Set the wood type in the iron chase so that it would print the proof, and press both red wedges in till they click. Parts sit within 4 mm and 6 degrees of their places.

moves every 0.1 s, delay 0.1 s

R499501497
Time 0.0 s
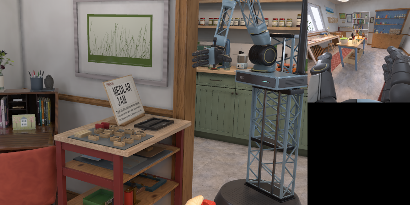C512 R577553756475507403403505525152t500408676i530590678m500590678r470590678e629440845

Ri500503499r500503499
Ri500513494r500513494
Ri500520490r500520490
Ri500527483r500527483
Ri500521485r500521485
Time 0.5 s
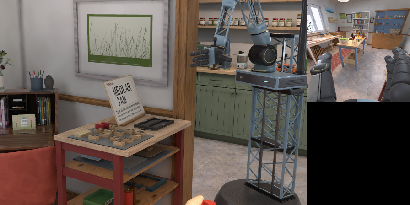C512 R577552756475507403403504525152t500408676i530606671m500590678r470606671e629440845

Ri500513490r500513490
Ri500507494r500507494
hold
hold
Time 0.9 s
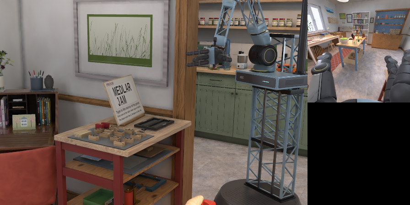C512 R577552756475507403403504525152t500407676i530624658m500590678r470624658e629440845

R499503497501500499500t500504500m500497500
R500504496502500497500t500507500m500493500
R504508493506499492500t500510500m500490500
R509513490511499485500t500510499m500490499
R512520491516501479500t500509499m500490499
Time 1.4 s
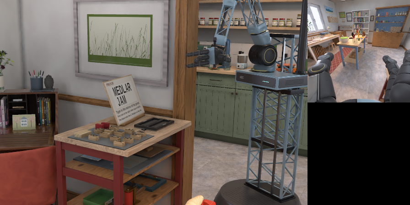C512 R578554755476511403403508525144t500415676i530625657m500582679r470625657e630439845

R513527495521504474500t500508500m500490500
R511532503525509474500t500507500m500495500
R507535511527513476500t500506500m500495500
R501533518527517480500t500507500m500495500
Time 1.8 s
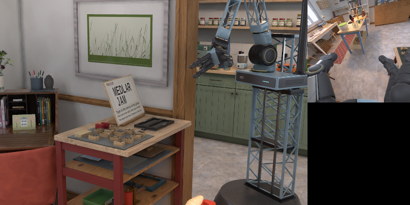C512 R583564754480541411411531534122t500425676i530625657m500571678r470625657e642435849

R496530523525520484500t500499501i500499501m500493501r500499501
R493525524522520488500t500511502i500494505m500476501r500494505
R494517518516515493500t500499499i500500501m500499500r500500501
R495509509509508497500t500502499m500506499
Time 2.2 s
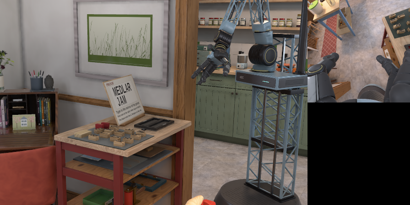C512 R582576764474572435432534565107t500430677i530623658m500560679r470623658e651432851

R497504503505504499500t500501498m500510499
R497503502503504499500t500501499m500505499e499500504
R497503502503504499500i500501499r500501499
R497504502503504499500m500501500
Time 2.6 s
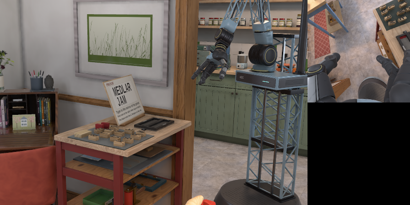C512 R581579768471578444439530573108t500433676i530624658m500564678r470624658e652432852

R498503501503503500500
R498503501503503500500
R497503502503503499500
R497503502503503499500
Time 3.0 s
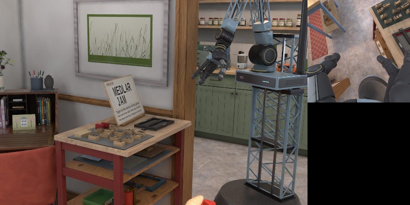C512 R580580770469580448442527577110t500432676i530624657m500566678r470624657e652432853

R497503503503503499500
R498504502502503499500
R498504502502504500500
R498503502503504500500
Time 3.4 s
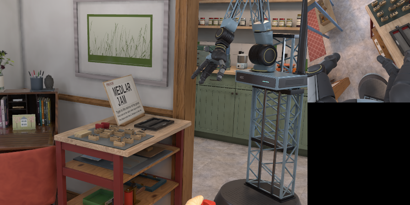C512 R579580772468582452446526580110t500432676i530624657m500566678r470624657e652432853

R498503502503503500500
R496504502503503499500e494501505
R497505502503504499500e491501507
R496504502503504499500e490501509
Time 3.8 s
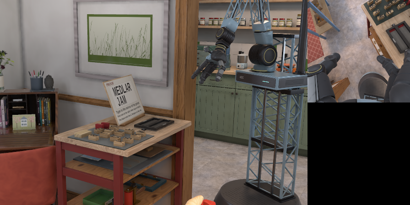C512 R579581774466583456450523583110t500432676i530624657m500566678r470624657e652432853

R498503502502503499500e490501510
R496502506504506500500e493501509
R488503521509517501500
R480503535513529503500
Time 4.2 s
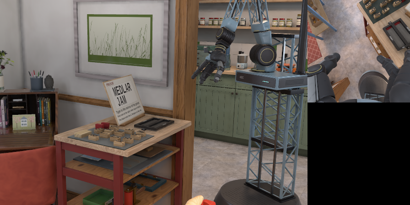C512 R578582776464585462455520587110t500432676i530624657m500566678r470625657e648432857

R476498542514536506500
R474491541512536510500
R476486535508532512500
R480487527506526512500
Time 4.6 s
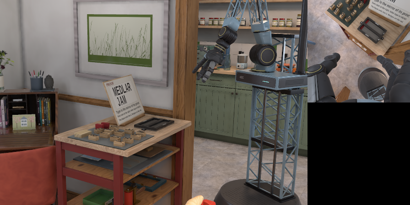C512 R568581793448585494495504600110t500432676i530625657m500565678r470625657e648433855

R487490515504517509500
R493495506502509506500
R497498501501504503500
hold
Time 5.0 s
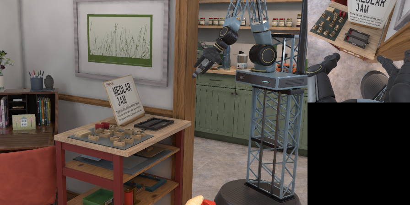C512 R563577801439578512520500598110t500432676i530625657m500565678r470625657e646433853

hold
hold
R499503498
R499507498e498506501
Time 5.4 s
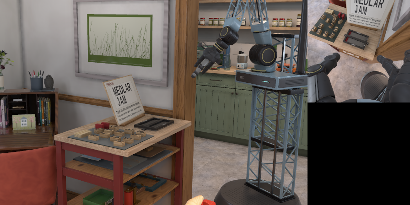C512 R562576802439578514522500598110t500432676i530625657m500565678r470625657e646433852

R499513497e499513501
R499519497e501520501
R500523497e500523500
R500528499e496525499
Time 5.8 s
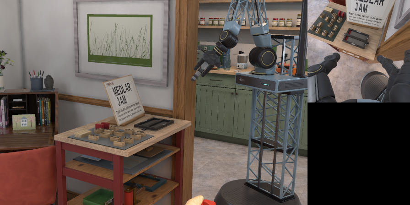C512 R562582801439578514522500598110t500432676i530625657m500565678r470625657e645438852

R500528499e496524499
R500527499e497524499
R500524499e499523500
R500522501e500523500
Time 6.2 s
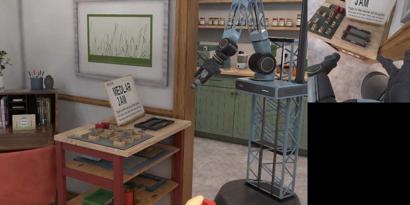C512 R562593801439578514522500598110t500432676i530625657m500565678r470625657e644448852

R500522500e500523500
R500521499e502522500
R500521500e501522500
R500521501e500522500
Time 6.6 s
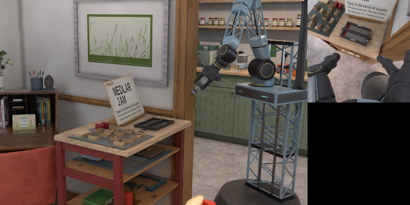C512 R562602801439578514522500598110t500432676i530625657m500565678r470625657e643457852

R500522500e499522500
R500522500e500522500
R500521500e502522500
R500522500e501522500
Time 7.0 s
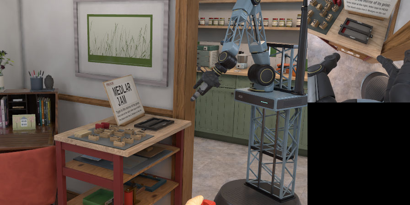C512 R562611801439578514522500598110t500432676i530625657m500565678r470625657e643465852

R500522500e500522500
R500521500e500522500
R500519500e503521501
R500515500e507520503
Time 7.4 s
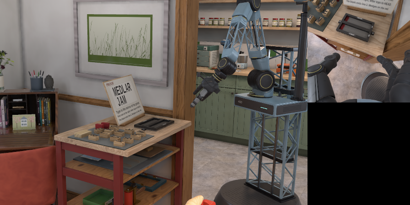C512 R562620801439578514522500598110t500432676i530625657m500565678r470625657e644474852

R500509500e506514502
hold
hold
hold
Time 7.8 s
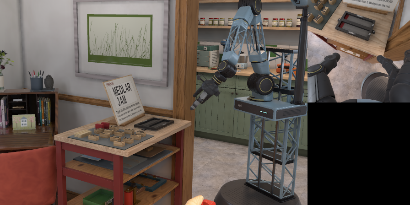C512 R562623801438578514522500598110t500432676i530625657m500565678r470625657e646480853

hold
hold
B500500501
B501500507
B504500517
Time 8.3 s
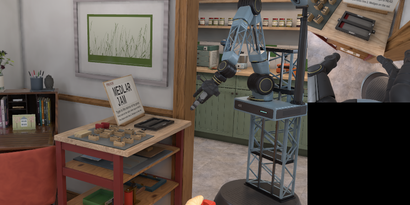C512 R562623801439578514522500598110t500432676i530625657m500565678r470625657e645480853

B506500529
B508500540
R501500499 B509500549
R501500499 B512501557
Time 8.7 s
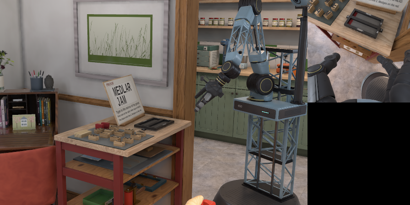C512 R567623789438578508513500599110t500432676i530625657m500565678r470625657e645480849

B513501565
B514501571
B515501575
R501500500 B516501579
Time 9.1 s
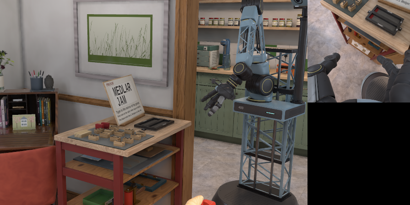C512 R581623765437578497495500600110t500432676i530625657m500565678r470625657e646480839

B517501582
B517501582
B516501581
B515501578
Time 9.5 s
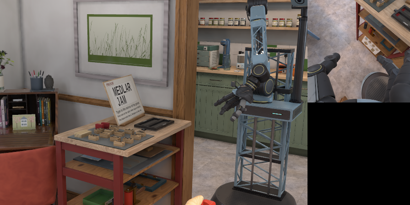C512 R603623739439578483473500596110t500432676i530625657m500565678r470625657e650480826

B515501574
B514501569
B513501562
B511501554
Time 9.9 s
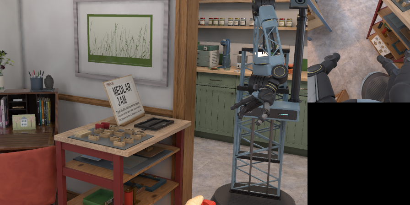C512 R627623722444578471454500589110t500432676i530625657m500565678r470625657e656480816

B509501544
R499500500 B507501535
B505500524
R498500500 B503500513
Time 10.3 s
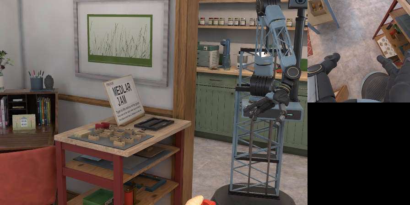C512 R643623714448578465443500582110t500432676i530625657m500565678r470625657e661480810

B502500504
B505500500
B510500497
B517500495
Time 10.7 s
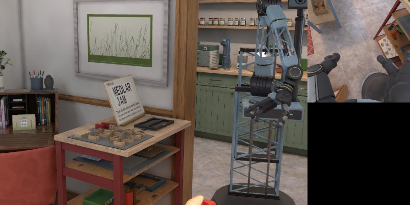C512 R644623712448578464442500582110t500432676i530625657m500565678r470625657e662480808

R499500500 B523500493
B530500492
B535500491
B540500490
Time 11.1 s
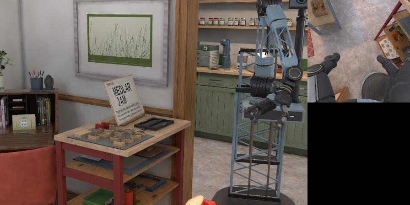C512 R640623703448578464444500583110t500432676i530625657m500565678r470625657e659480800

B545500489
B551500487
B556499486
B560499485
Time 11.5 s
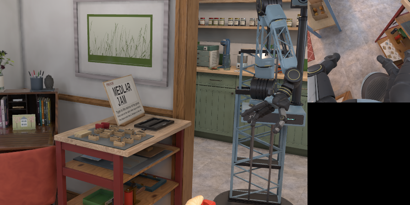C512 R631623685447578466446500584110t500432676i530625657m500565678r470625657e654480784

B564499485
B567499485
B570499484
B573499484
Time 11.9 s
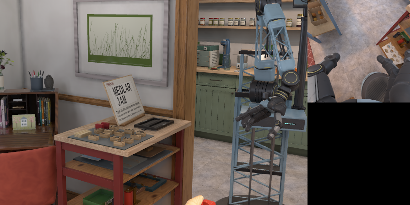C512 R618623662445578469450500587110t500432676i530625657m500565678r470625657e646480760

B576499483
B578499481
B579499481
B580499481
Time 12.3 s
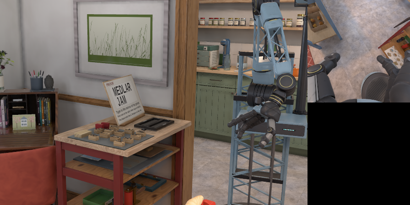C512 R603623635444578471454500589110t500432676i530625657m500565678r470625657e635480732

B581499481
B581499481
B580498481
B579498481
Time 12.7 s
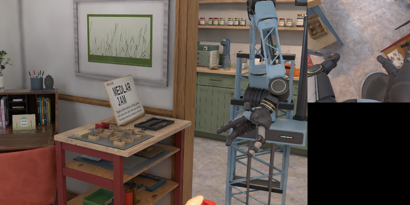C512 R584623608443578474459500591110t500432676i530625657m500565678r470625657e622480703

B578499483
B576499485
B574499483
B571499482
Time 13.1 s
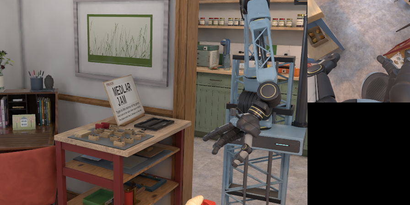C512 R565623582441578477463500593110t500432676i530625657m500565678r470625657e607480675

R500500500 B568499485
B564499485
B560499486
B556499487
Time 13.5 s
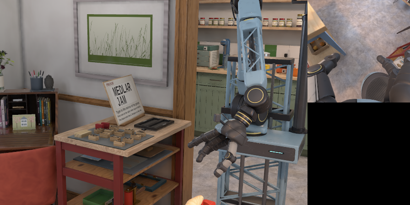C512 R548623561440578480468500595110t500432676i530625657m500565678r470625657e593480651

B551499489
B546499490
B541499491
B536500493
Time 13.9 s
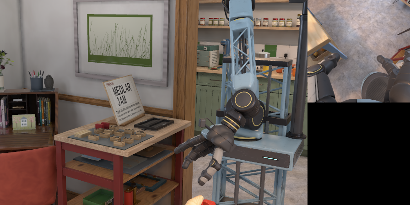C512 R534623546440578482471500596110t500432676i530625657m500565678r470625657e582480633

B530500495
B524500495
B518500494
B512500497
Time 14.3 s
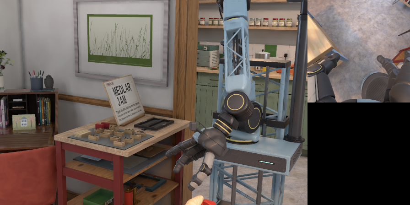C512 R526623537439578483472500596110t500432676i530625657m500565678r470625657e575480623

hold
B501500497
B500500492
B500500485
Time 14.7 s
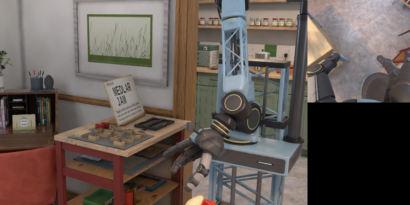C512 R524623536439578483473500596110t500432676i530625657m500565678r470625657e573480620

B500500477
R499500501 B500500470
B500500463
B500500457
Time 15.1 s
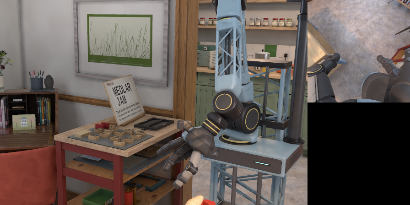C512 R516623541438578487480500598110t500432676i530625657m500565678r470625657e571480622

B500500450
B500500444
B500500439
R499500501 B500500434
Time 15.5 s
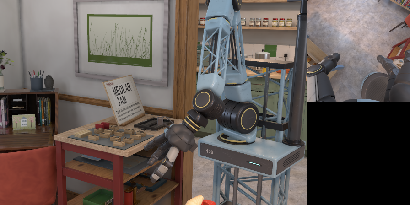C512 R500623554437578496494500600110t500432676i530625657m500565678r470625657e566480626

R499500501500501500500 B500500430
B500500425
B500500422
B500500419
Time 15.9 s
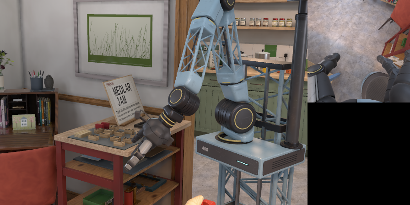C512 R481623576438578509515500599110t500432676i530625657m500565678r470625657e560480633

B500500417
B500500415
B500500413
B500500413
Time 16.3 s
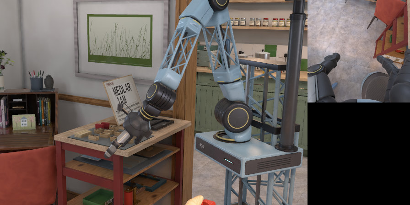C512 R465623606442578524537500593110t500432676i530625657m500565678r470625657e555480643

B500500413
B500500415
B500500416
B500500418
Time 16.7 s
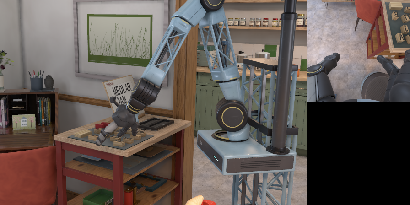C512 R456623640449578537558500581110t500432676i530625657m500565678r470625657e553480654

B500500420
B500500424
B500500428
B500500432
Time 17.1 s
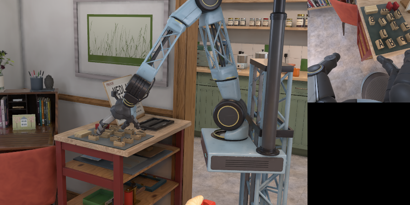C512 R455623672458578547575500567110t500432676i530625657m500565678r470625657e553480665

B500500437
B500500442
R500499499 B500500448
B500500454
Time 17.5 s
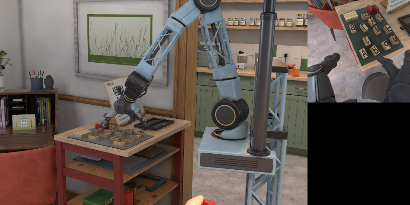C512 R460623697467578554585500553110t500432676i530625657m500565678r470625657e555480673

B500500461
B500500467
B500500474
R500500499 B500500481
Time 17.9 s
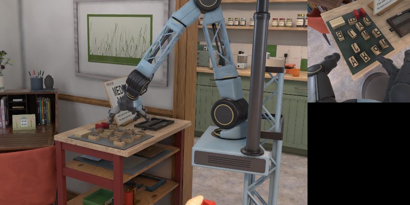C512 R465623712473578557590500543110t500432676i530625657m500565678r470625657e557480678

R500500499500499500500 B500500489
R500500499
hold
hold
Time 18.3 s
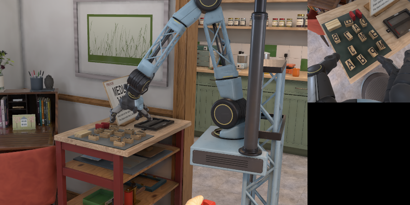C512 R466623715474578557591500542110t500432676i530625657m500565678r470625657e558480680

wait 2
R500498500
R500494500e500494500
R500487500e499487500
R500481500e499480501
R500477500e501478499
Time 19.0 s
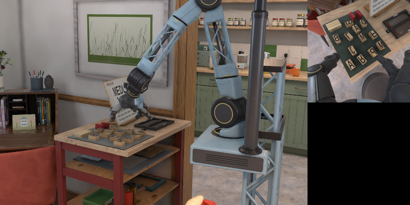C512 R466620715474578557591500542110t500432676i530625657m500565678r470625657e558477679

R500472500e505476497
R500473500e504477497
R501477500e501478499
R500479501e499478501
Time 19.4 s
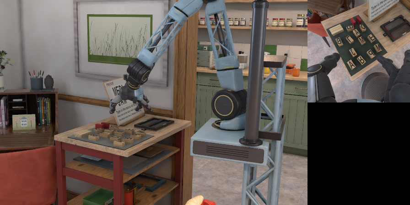C512 R466610715474578557591500542110t500432676i530625657m500565678r470625657e559468678

R500478500e499477501
R500477500e500477500
R500479500e499478500
R500478500e500478500
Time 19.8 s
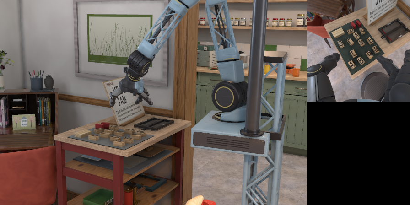C512 R466601715474578557591500542110t500432676i530625657m500565678r470625657e559459679

R500477500e500478500
R501477500e501477500
R500478500e500478501
R500479500e499478501
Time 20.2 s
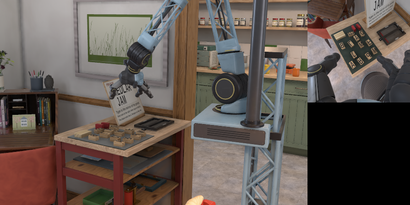C512 R466592715474578557591500542110t500432676i530625657m500565678r470625657e559450678

R500479500e499478500
R500479500e499478500
R500478500e500478500
R500478500e500478501
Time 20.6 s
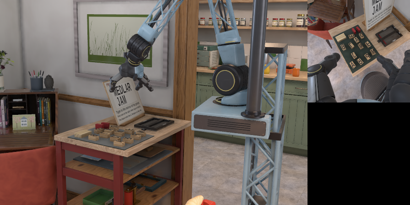C512 R466583715474578557591500542110t500432676i530625657m500565678r470625657e559441679

R500481500e497479502
R500487500e494482504
R500494501e495490503
hold
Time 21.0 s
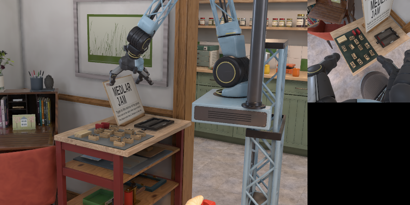C512 R466576715474578557591500542110t500432676i530625657m500565678r470625657e558433679

hold
hold
hold
R500499500
